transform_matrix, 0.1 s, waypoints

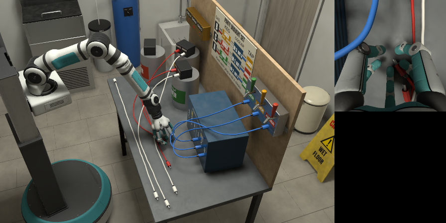R 556 -421 35, 13 -45 -89, -25 85 -46, 42, tips 0 -29 147, 27 -9 146, 17 24 146, -17 23 147, -28 -9 146. Base. Camera -143 -1522 1452, 39 62 -68, 85 -53 0
matrix: -0.961 -0.246 0.127 0.556 -0.277 0.851 -0.446 -0.421 0.002 -0.463 -0.886 0.035; gripper: 0.042; thumb: 0.000 -0.029 0.147; index: 0.027 -0.009 0.146; middle: 0.017 0.024 0.146; ring: -0.017 0.023 0.147; little: -0.028 -0.009 0.146
base: 0.000 0.000 0.000

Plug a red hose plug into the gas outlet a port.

matrix: -0.963 -0.250 0.095 0.554 -0.268 0.897 -0.352 -0.415 0.003 -0.365 -0.931 0.045; index: 0.027 -0.009 0.147; middle: 0.016 0.022 0.147; ring: -0.017 0.023 0.146; little: -0.027 -0.009 0.146
base: 0.000 0.001 0.000
